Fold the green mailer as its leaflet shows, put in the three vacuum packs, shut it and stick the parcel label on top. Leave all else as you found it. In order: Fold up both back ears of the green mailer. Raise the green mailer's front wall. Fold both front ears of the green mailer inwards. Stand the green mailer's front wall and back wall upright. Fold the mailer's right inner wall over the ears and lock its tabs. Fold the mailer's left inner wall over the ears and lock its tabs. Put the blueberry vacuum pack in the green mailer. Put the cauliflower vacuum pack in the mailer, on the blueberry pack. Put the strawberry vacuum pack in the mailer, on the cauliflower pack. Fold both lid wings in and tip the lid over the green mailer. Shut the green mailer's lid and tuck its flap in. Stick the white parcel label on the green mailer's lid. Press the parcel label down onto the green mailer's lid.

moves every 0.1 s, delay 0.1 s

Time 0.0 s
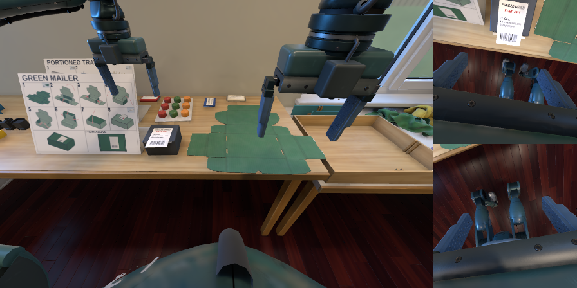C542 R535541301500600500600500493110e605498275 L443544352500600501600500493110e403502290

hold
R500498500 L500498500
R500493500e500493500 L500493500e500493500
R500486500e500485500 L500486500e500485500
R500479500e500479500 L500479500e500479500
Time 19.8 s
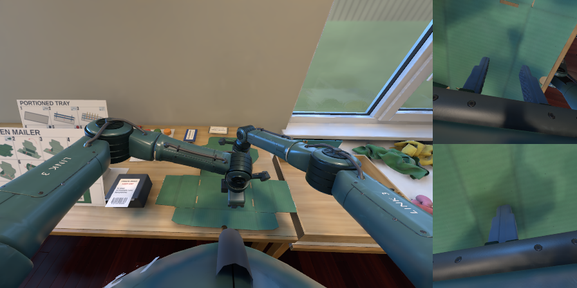C541 R519641368483598504505497600000e564566303 L515627323501598519495519402048e443554314

L502512526509500499500
L502512516508500499500
L501512509507500499500
L500513506507500500500
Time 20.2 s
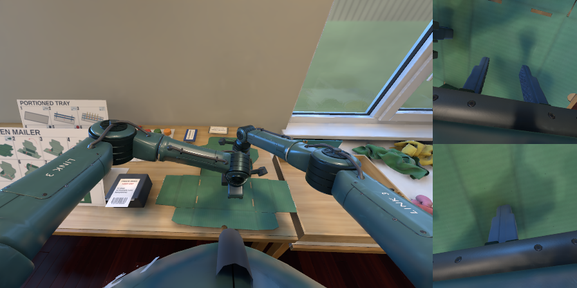C541 R519641368483598504505497600000e563566303 L516631333502595531495531405048e444556314

L500509504
hold
hold
hold
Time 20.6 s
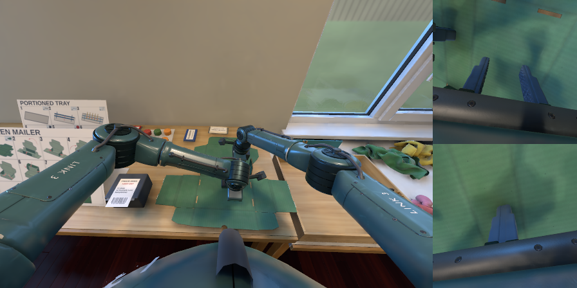C541 R519641368483598504505497600000e563566303 L516634335502593537495537407048e445557314

hold
hold
hold
L500502502
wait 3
L499496479494500500506e498496501
L498492458488500501500e496496501
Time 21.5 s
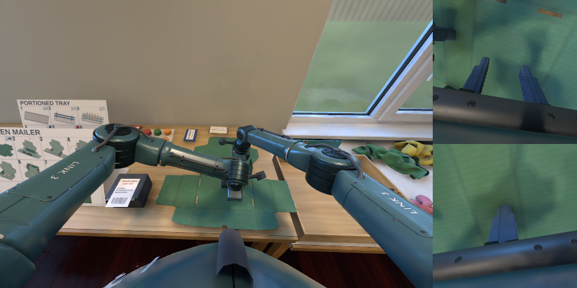C541 R519641368483598504505497600000e563566303 L516634335502593537495537407048e445558314

L498492448485500501500e496497501
L497496448485500501500
L497502451486500501500
L497510456487500501500
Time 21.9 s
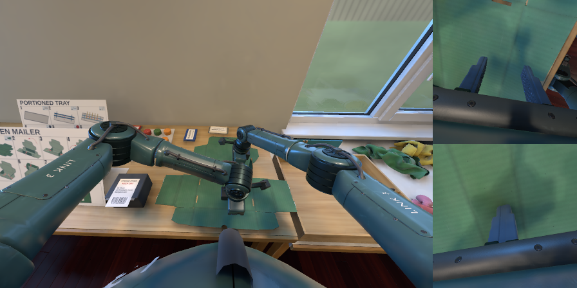C541 R519641368483598504505497600000e564566303 L515631315502598520495520402054e443556314

L498521473491500501500
L500526491
L501521503
L501511508
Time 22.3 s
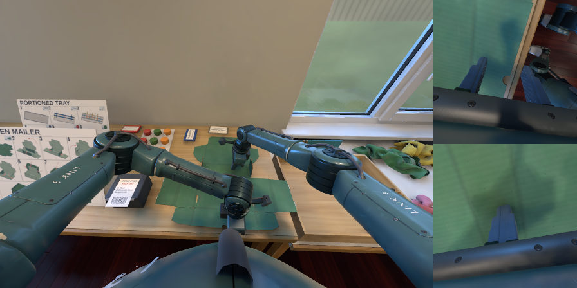C541 R519641368483598504505497600000e564566303 L515638303501600508495508400054e444563312

L501503511
L501498512
L501492512
L501488513
